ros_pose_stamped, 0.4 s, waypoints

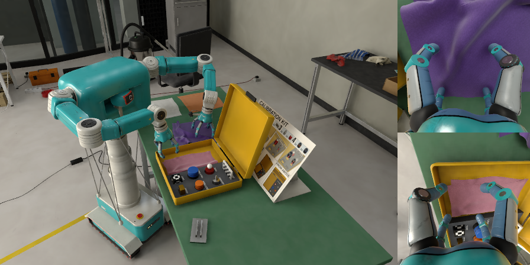R 452 -16 88, 9 15 -98, 96 24 13, 79, tips 0 -46 123, 47 0 123, 0 46 123, -46 0 123. L 417 287 21, -12 -17 -98, -98 -14 15, 118, tips 0 62 123, 62 0 123, 0 -69 122, -70 0 122. Base. Camera 1292 -799 952, -53 64 -56, 77 63 -1
right_pose: {position: {x: 0.4520, y: -0.0163, z: 0.0884}, orientation: {x: -0.609, y: -0.788, z: -0.088, w: 0.010}}
right_gripper: {position: 0.0793}
right_thumb: {thumb_x: 0.0000, thumb_y: -0.0463, thumb_z: 0.1231}
right_index: {index_x: 0.0466, index_y: 0.0000, index_z: 0.1231}
right_middle: {middle_x: 0.0000, middle_y: 0.0464, middle_z: 0.1234}
right_ring: {ring_x: -0.0465, ring_y: 0.0000, ring_z: 0.1232}
left_pose: {position: {x: 0.4171, y: 0.2874, z: 0.0206}, orientation: {x: 0.754, y: -0.648, z: 0.007, w: 0.104}}
left_gripper: {position: 0.1177}
left_thumb: {thumb_x: 0.0000, thumb_y: 0.0621, thumb_z: 0.1233}
left_index: {index_x: 0.0620, index_y: 0.0000, index_z: 0.1232}
left_middle: {middle_x: 0.0000, middle_y: -0.0690, middle_z: 0.1217}
left_ring: {ring_x: -0.0697, ring_y: 0.0000, ring_z: 0.1218}
base: {forward: 0.0000, left: 0.0000, turn_left: 0.000}

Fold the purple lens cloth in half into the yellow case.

right_pose: {position: {x: 0.4530, y: -0.0158, z: 0.0878}, orientation: {x: -0.609, y: -0.788, z: -0.087, w: 0.011}}
right_gripper: {position: 0.0794}
right_index: {index_x: 0.0470, index_y: 0.0000, index_z: 0.1231}
right_middle: {middle_x: 0.0000, middle_y: 0.0468, middle_z: 0.1235}
right_ring: {ring_x: -0.0468, ring_y: 0.0000, ring_z: 0.1233}
left_pose: {position: {x: 0.4235, y: 0.2948, z: 0.0154}, orientation: {x: 0.759, y: -0.642, z: 0.007, w: 0.108}}
left_gripper: {position: 0.1255}
left_thumb: {thumb_x: 0.0000, thumb_y: 0.0685, thumb_z: 0.1233}
left_index: {index_x: 0.0683, index_y: 0.0000, index_z: 0.1232}
left_middle: {middle_x: 0.0000, middle_y: -0.0707, middle_z: 0.1222}
left_ring: {ring_x: -0.0757, ring_y: 0.0000, ring_z: 0.1208}
base: {forward: 0.0002, left: 0.0000, turn_left: 0.000}
